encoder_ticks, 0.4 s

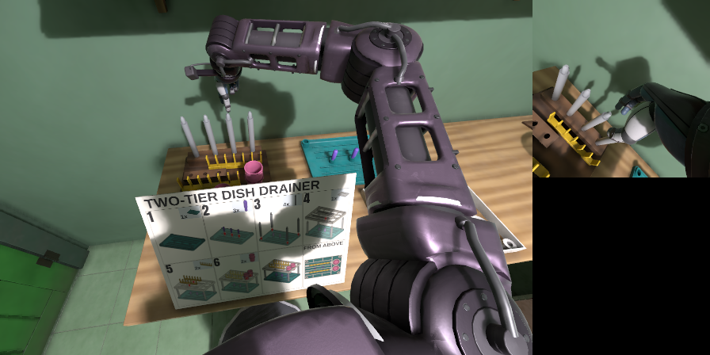R joints 109 35 -105 84 -106 68 -119, 627 -151 260, 0 -1 -100, 99 -14 0, 32, tips 13 17 104, 20 62 106, 5 62 106, -8 34 55, -18 33 50. Torso joints 708. Base. Camera 120 -35 563, 56 -27 -78, -43 -90 0
3290,2445,850,2998,837,2819,699,32,13,17,104,20,62,106,5,62,106,-8,34,55,-18,33,50,708,0,0,2048

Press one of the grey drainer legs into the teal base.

3235,2229,884,2726,880,2791,600,32,13,17,104,20,62,106,5,62,106,-8,34,55,-18,33,49,708,0,0,2048
